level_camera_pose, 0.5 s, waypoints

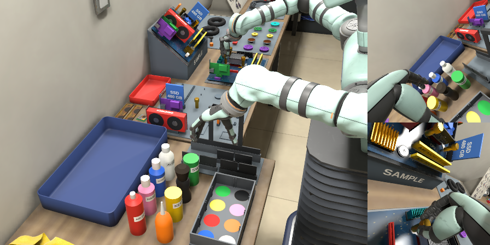R 154 778 1575, 0 100 0, -34 0 94, 10, tips 13 27 104, 19 48 105, 6 51 105. L 55 608 770, 6 100 -2, 94 -6 -33, 81, tips 13 10 103, 18 -89 104, 3 -90 105. Base. Camera 841, -2 58 81, 100 4 0
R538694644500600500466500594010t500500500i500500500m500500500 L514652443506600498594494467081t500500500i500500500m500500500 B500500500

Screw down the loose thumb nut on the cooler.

R539694644500600500546500589013t500498500i500501500m500501500
